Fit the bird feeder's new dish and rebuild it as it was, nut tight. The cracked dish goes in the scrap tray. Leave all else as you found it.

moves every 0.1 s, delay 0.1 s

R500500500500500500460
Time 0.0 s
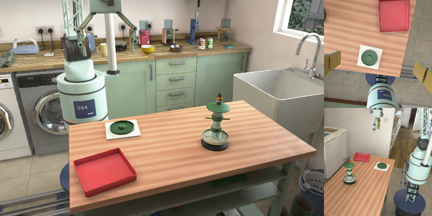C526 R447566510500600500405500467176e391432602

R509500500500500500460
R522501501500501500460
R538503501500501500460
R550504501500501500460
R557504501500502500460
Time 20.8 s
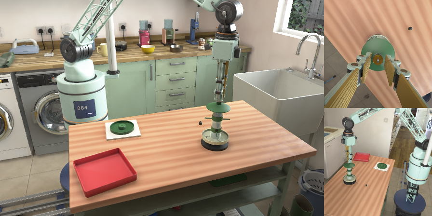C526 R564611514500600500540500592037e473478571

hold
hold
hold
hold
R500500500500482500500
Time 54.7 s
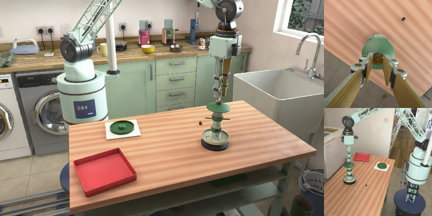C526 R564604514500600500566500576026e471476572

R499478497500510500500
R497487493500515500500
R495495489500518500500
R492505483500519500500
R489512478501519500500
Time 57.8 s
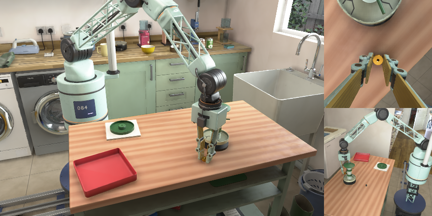C526 R548669480500600500577500436026e479509540

hold
hold
hold
hold
R500487500500502500500
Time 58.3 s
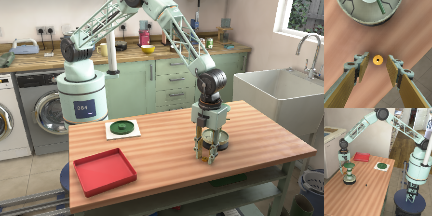C526 R548669480500600500577500436048e479509540

R500471500500506500500
R500454501500511500500
R501447502500515500500
R502444503501517501500
R503443505501518501500
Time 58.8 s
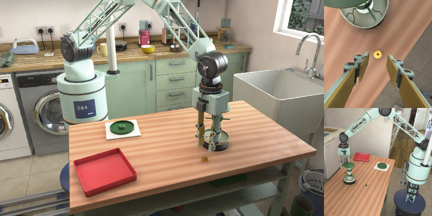C526 R548647481501600499562499422048e473497546

R504446506501519501500
R504448509501520501500
R505451510501520501500
R506456512501519501500
R506461513501519501500
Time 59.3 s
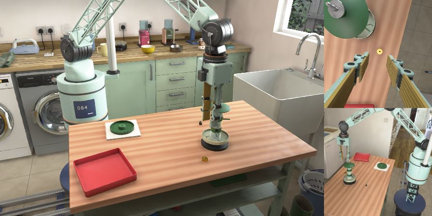C526 R551621485500600500531500405048e468485554

R507464515501520500508
R509468516501520500500
R510472519501519501500
R511477520500519501500
R511480522500519501500
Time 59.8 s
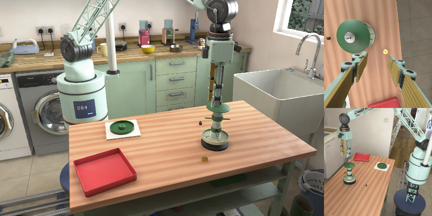C526 R555605494500600500496500400056e467479561

R513480527501518500500
R516484530501518500500
R515491530501519500500
R514498527500519500500
R510509520501519500500
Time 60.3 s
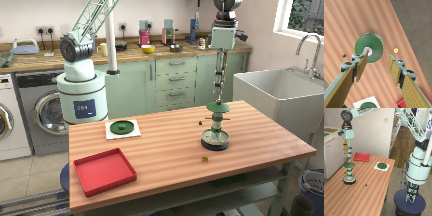C526 R562598509500600499463499407056e469475570

R508518516501519500500
R505527510501518500500
R503530506501516499500
R502526503500510499500
R500520501500504500500
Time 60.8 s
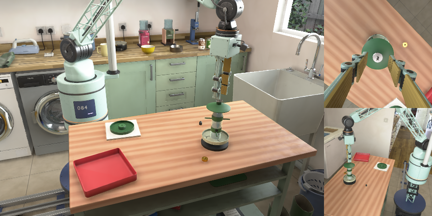C526 R564610514500600500438500422056e473478571

R500510501500501500500
hold
hold
R500499500500500499460
R500501500500500500460
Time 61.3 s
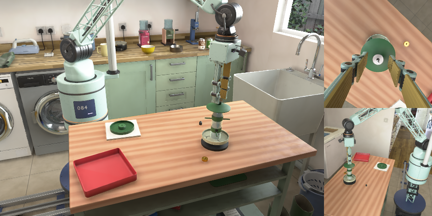C526 R564613514500600500437500423056e473479570

R500500500500500500460
R501500500500500500460
R500500500500500500461
hold
hold
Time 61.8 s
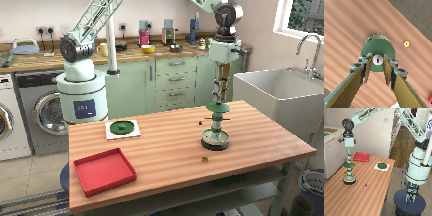C526 R564613514500600500437500423028e473479570

hold
R500485500
R500470500
R501455502
R504456504
R510469511
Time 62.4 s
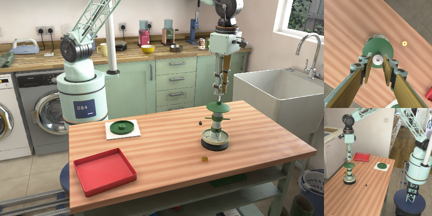C526 R565600514500600500437500423027e470474573

R516488518
R524516525
R527533530
R528545530
R525547529
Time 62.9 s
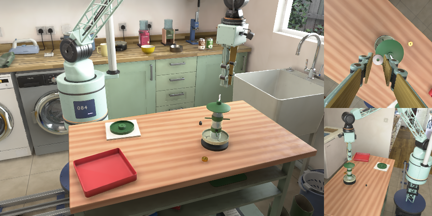C526 R575603526499600500437499423027e479480578

R523549526
R521550525
R520552522
R518553520
R516556518
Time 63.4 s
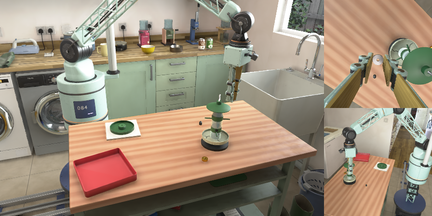C526 R586628539498600500437499423027e492493581

R514557515
R511558512
R508557509
R504552505
R502544502
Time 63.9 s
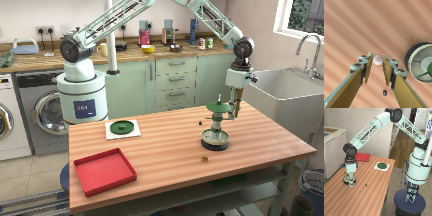C526 R592657545498600500437499423027e503508581

R500532501
R500522500
R500510500
hold
hold
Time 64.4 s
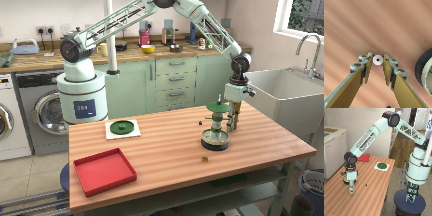C526 R592670546500600500437500423027e506513580

R500500500500500500522
hold
hold
hold
hold
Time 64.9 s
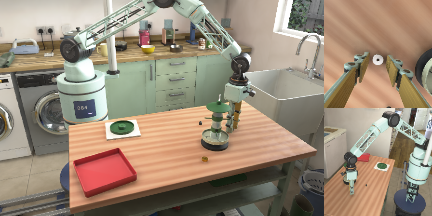C526 R592670546500600500437500423050e506513580

hold
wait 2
R500487500
R499472499
R498455498
R497449497
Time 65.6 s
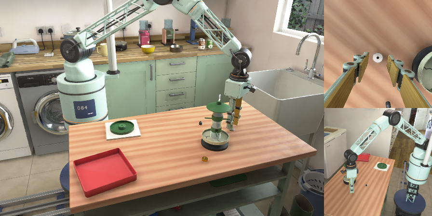C526 R592660546500600500437500423050e502507581

R496444495
R494444493
R492445490
R489447488
R486447485
